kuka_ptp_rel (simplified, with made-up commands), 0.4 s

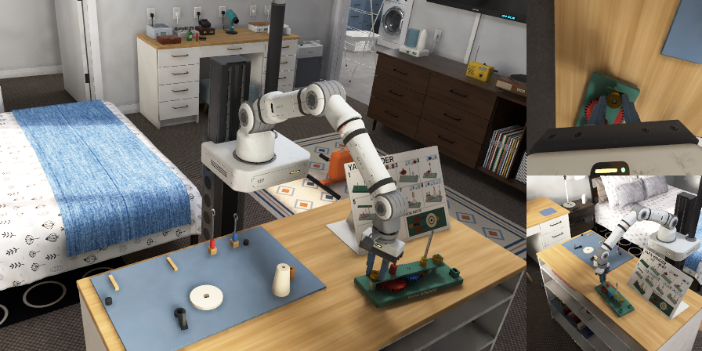R joints 2 57 69 0 54 70, 739 -24 940, 0 0 -100, -96 -30 0, 28. Torso joints 594. Base. Camera 1436 -959 1811, -71 52 -47, 56 83 8

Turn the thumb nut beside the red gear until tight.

PTP_REL {A1 -0.07, A2 0.22, A3 -0.46, A4 -0.24, A5 0.56, A6 6.51}
GRIP(0.4)
